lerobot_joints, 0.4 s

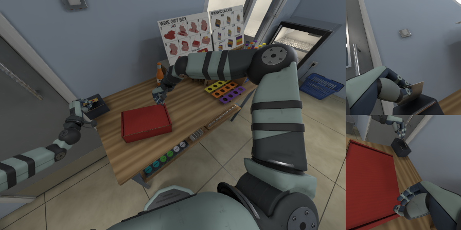R joints 127 23 50 92 34 -19 -51, 556 -76 925, -12 -3 -99, 76 64 -11, 10, tips 13 28 105, 17 51 106, 3 50 105, -10 51 102. L joints 97 57 44 96 -45 32 -69, 659 282 927, 81 -32 -50, -58 -26 -77, 0, tips 13 -33 104, 19 -40 105, 5 -43 104, -8 -35 48. Torso joints 640. Base. Camera 127 -20 1367, 59 -17 -79, -28 -96 0
{"right_j1.pos": 127.2, "right_j2.pos": 23.0, "right_j3.pos": 49.6, "right_j4.pos": 91.9, "right_j5.pos": 34.3, "right_j6.pos": -19.0, "right_j7.pos": -51.3, "right_grip.pos": 12, "right_thumb_x.pos": 12.6, "right_thumb_y.pos": 27.8, "right_thumb_z.pos": 104.7, "right_index_x.pos": 17.5, "right_index_y.pos": 50.7, "right_index_z.pos": 105.5, "right_middle_x.pos": 3.0, "right_middle_y.pos": 50.1, "right_middle_z.pos": 105.3, "right_ring_x.pos": -10.4, "right_ring_y.pos": 51.4, "right_ring_z.pos": 102.1, "left_j1.pos": 97.5, "left_j2.pos": 56.6, "left_j3.pos": 43.6, "left_j4.pos": 96.1, "left_j5.pos": -44.9, "left_j6.pos": 32.1, "left_j7.pos": -69.0, "left_grip.pos": 0, "left_thumb_x.pos": 12.6, "left_thumb_y.pos": -32.6, "left_thumb_z.pos": 104.1, "left_index_x.pos": 19.2, "left_index_y.pos": -40.4, "left_index_z.pos": 104.9, "left_middle_x.pos": 5.4, "left_middle_y.pos": -43.2, "left_middle_z.pos": 104.4, "left_ring_x.pos": -8.4, "left_ring_y.pos": -35.2, "left_ring_z.pos": 47.6, "t1.pos": 640.5, "forward.pos": 0.0, "left.pos": 0.0, "turn_left.pos": 0.0}

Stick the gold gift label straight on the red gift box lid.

{"right_j1.pos": 127.1, "right_j2.pos": 23.0, "right_j3.pos": 49.6, "right_j4.pos": 91.7, "right_j5.pos": 34.2, "right_j6.pos": -19.0, "right_j7.pos": -51.4, "right_grip.pos": 12, "right_thumb_x.pos": 12.7, "right_thumb_y.pos": 28.4, "right_thumb_z.pos": 104.8, "right_index_x.pos": 17.5, "right_index_y.pos": 50.1, "right_index_z.pos": 105.3, "right_middle_x.pos": 3.0, "right_middle_y.pos": 50.3, "right_middle_z.pos": 105.3, "right_ring_x.pos": -10.5, "right_ring_y.pos": 51.3, "right_ring_z.pos": 102.1, "left_j1.pos": 106.1, "left_j2.pos": 59.8, "left_j3.pos": 44.7, "left_j4.pos": 100.0, "left_j5.pos": -34.9, "left_j6.pos": 32.1, "left_j7.pos": -65.8, "left_grip.pos": 0, "left_thumb_x.pos": 13.6, "left_thumb_y.pos": -39.1, "left_thumb_z.pos": 101.7, "left_index_x.pos": 18.6, "left_index_y.pos": -39.6, "left_index_z.pos": 103.7, "left_middle_x.pos": 5.3, "left_middle_y.pos": -42.1, "left_middle_z.pos": 103.3, "left_ring_x.pos": -8.4, "left_ring_y.pos": -35.1, "left_ring_z.pos": 48.0, "t1.pos": 640.4, "forward.pos": 0.0, "left.pos": -0.1, "turn_left.pos": 0.0}
